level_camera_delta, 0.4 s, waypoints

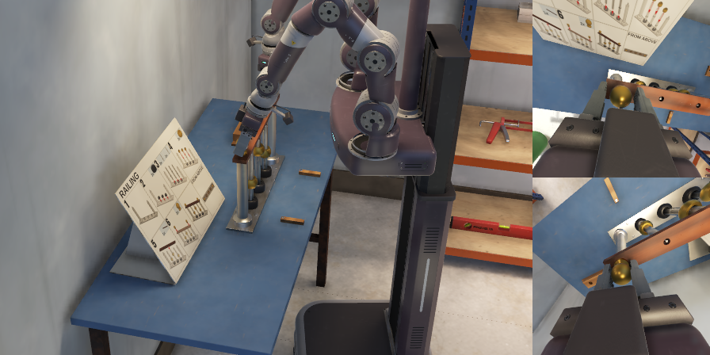R 29 1144 2293, 0 100 0, -53 0 -85, 33. L -57 1146 1944, -34 94 10, 21 -3 98, 50. Base. Camera 1415, 1 54 84, 100 -1 0

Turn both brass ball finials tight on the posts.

R500503501500500500490 L500500501518432484500 B500500500
